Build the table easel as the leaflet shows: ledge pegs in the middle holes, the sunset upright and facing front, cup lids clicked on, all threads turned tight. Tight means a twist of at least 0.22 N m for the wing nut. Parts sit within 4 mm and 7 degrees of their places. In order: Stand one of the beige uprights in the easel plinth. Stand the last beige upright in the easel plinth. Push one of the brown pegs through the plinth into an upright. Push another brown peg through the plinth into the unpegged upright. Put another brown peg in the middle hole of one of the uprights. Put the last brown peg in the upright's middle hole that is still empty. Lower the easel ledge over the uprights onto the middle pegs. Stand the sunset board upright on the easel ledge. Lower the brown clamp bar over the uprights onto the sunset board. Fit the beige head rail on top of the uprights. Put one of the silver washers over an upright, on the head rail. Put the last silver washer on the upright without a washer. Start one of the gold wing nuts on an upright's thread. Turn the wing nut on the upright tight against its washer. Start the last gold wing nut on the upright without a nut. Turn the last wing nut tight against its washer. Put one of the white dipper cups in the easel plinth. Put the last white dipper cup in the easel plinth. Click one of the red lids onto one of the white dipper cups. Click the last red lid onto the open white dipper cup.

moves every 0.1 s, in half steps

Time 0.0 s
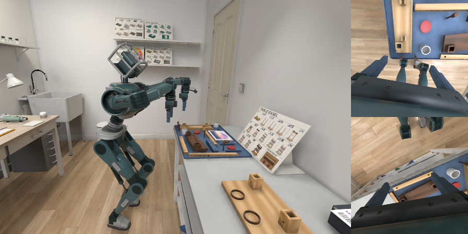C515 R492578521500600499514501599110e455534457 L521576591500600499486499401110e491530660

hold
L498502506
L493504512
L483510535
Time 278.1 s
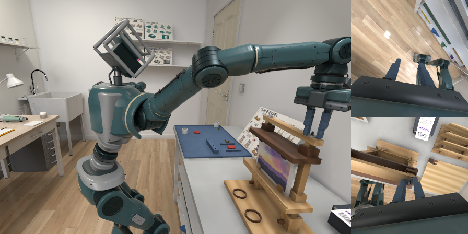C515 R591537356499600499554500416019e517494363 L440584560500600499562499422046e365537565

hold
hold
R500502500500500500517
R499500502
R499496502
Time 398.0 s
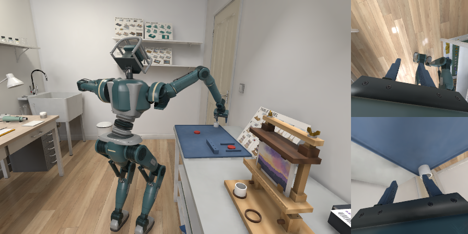C515 R602603603526582551411500545066e544502550 L376584654500600499592500461046e308537622

B533518522
B519510513
hold
hold
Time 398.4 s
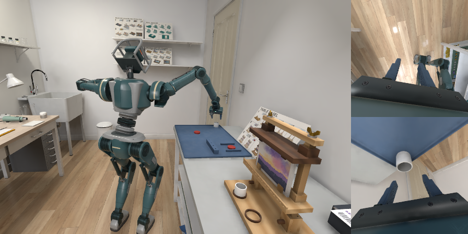C515 R598603623524583551409501541066e542502567 L370584663500600499594499465046e304537628

hold
hold
hold
hold
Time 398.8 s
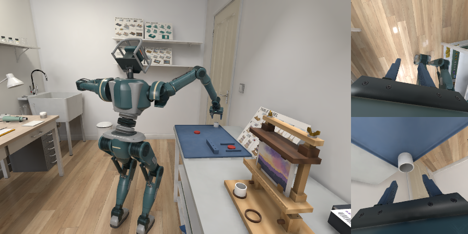C515 R598603621524582552409500541066e542502566 L370584662500600499594499465046e304537628

hold
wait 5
R500506500
R500512497
R502524494
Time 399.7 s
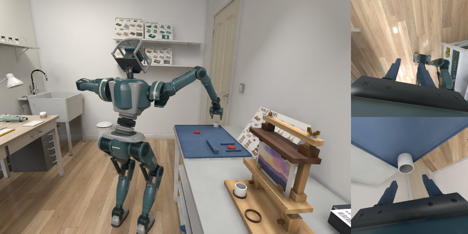C515 R598604621524582552409500541066e543503566 L370584662500600499594499465046e304537628

R502534494500502500500
R501540496
R500540497
R498530499
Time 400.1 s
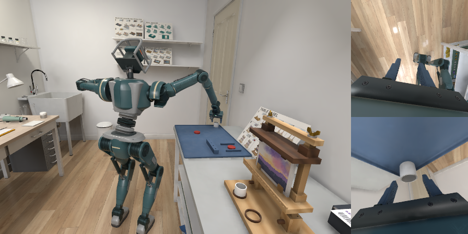C515 R598611620524582551409500542066e546509564 L370584662500600499594499465046e304537628

R500520500
R500512500
R500506500
R500502500
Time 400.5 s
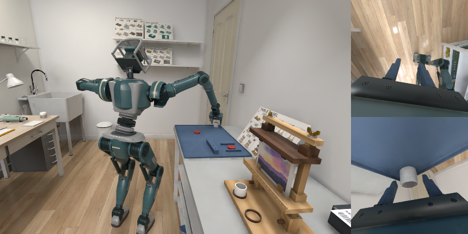C515 R598615620524582551409500542066e548512563 L370584662500600499594499465046e304537628

hold
R500500500500500500460
R500500500500500500460
R500500500500500500460
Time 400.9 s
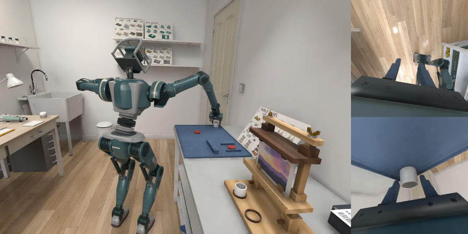C515 R598615620524582551409500542049e548512563 L370584662500600499594499465046e304537628

R500500500500500500460
R500500500500500500460
R500500500500500500490
R500500500500500500490
R500500500500500500490
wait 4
R500496500
R500490500
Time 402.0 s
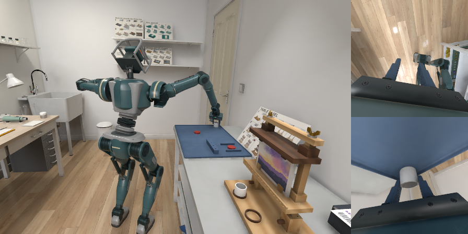C515 R598615620524582551409500542043e548511563 L370584662500600499594500465046e304537628

R500474500
R498462499
R489458489
R477460471
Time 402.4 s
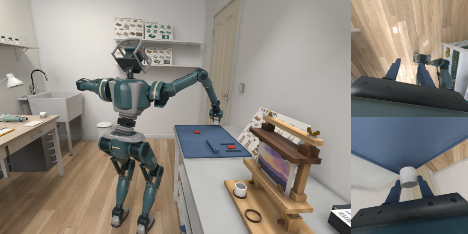C515 R597608619524582551409500542043e545505563 L370584662500600499594500465046e304537628

R461468446
R449476426
R446482414500498500500
R451484408500496500500
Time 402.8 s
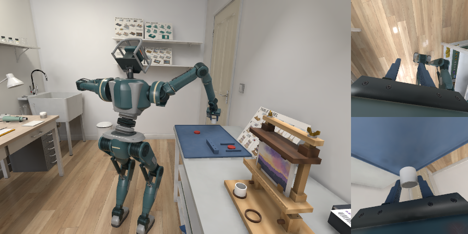C515 R589602607524582552409501542043e541497544 L370584662500600499594499465046e304537628

R467486400499492502500
R485488394499488502500
R497490391499486502500
R502490392500486500500
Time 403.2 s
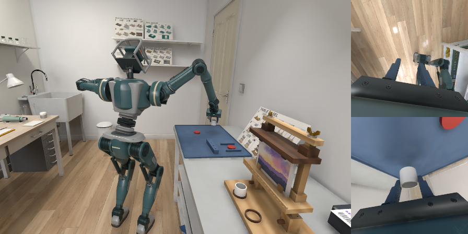C515 R582599582519582554406500534043e536492529 L370584662500600499594499465046e304537628

R505488397498488499500
R505490410498490499500
R503492438500492500500
R502496466
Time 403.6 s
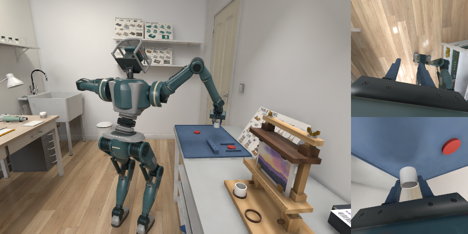C515 R583597564515582555404500527043e532491523 L370584662500600499594499465046e304537628

hold
R501500496
hold
hold
B499500499
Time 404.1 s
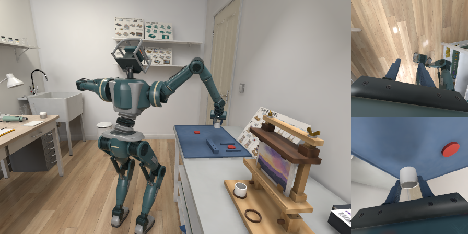C515 R583597562515582555404500527043e532491522 L370584662500600499594499465046e304537628

B496497491
B491494476
B486490460
B480487447
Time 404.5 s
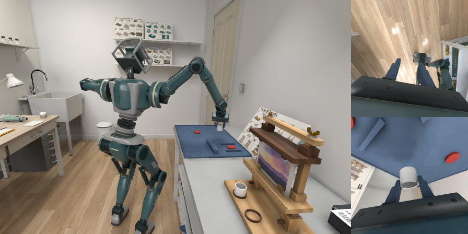C515 R584597547519582554406500533043e530491511 L379584661500600499591499459046e310537631

B477484437
B475483432
B475484433
B476485438
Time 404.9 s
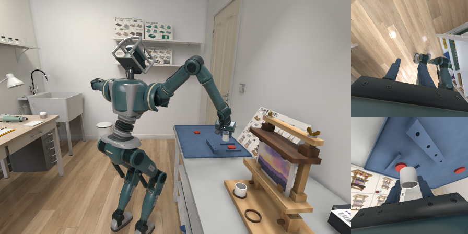C515 R581597497530582549415500553043e522491478 L405584653500600499580500440046e329537639

B480487447
B485490459
B492495475
B497498489
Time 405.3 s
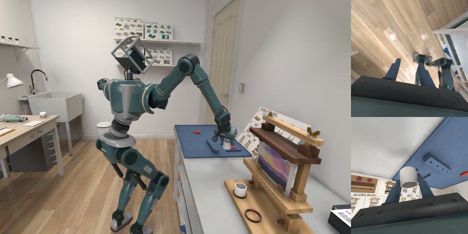C515 R575597473535582546421500562043e512491457 L417584647500600499573500431046e342537642

B497496489
R502500501499500502500 B494490475
B490483457
B486478444
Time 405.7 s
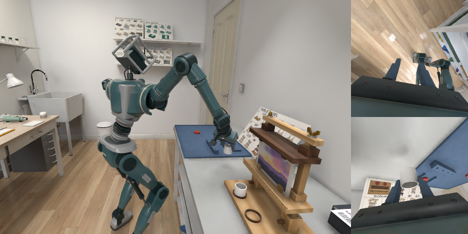C515 R571597454539582541427500569043e508491447 L430584642500600499566499425046e352537643

B483476436
R498500499 B482475432
B483475433
B484478440
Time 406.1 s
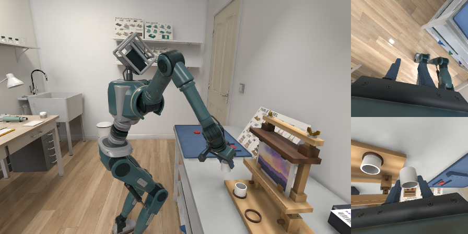C515 R554597412546582533443499582043e492491418 L454584625499600499550500413046e378537641

B487482450
B491487464
B496493481
hold
